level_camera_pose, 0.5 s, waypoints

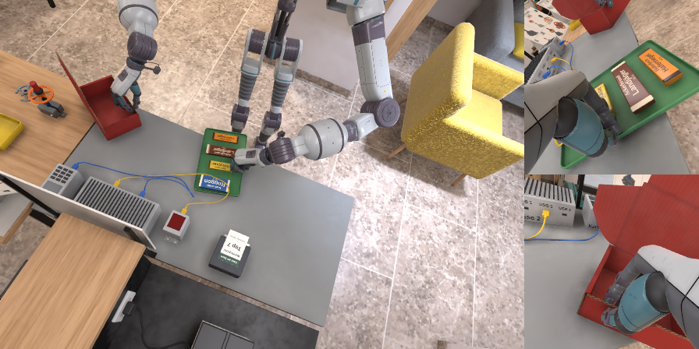R -336 1113 767, 11 98 -14, -80 0 -59, 2, tips 21 45 154, 29 67 155, 6 68 155. L 133 1163 552, -1 100 -3, 99 1 -10, 0, tips 20 -55 151, 30 -65 155, 6 -64 153. Base. Camera 1992, 17 90 41, 98 -18 0
R416778442511598486420500441002t500500500i500500500m500500500 L533791388499600497599501490000t500500500i500500500m500500500 B500500500

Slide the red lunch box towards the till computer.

R424778438512598487426500433000t502523492i500483494m500492496 L531791381499600497599500485000t504484493i499517494m500503498
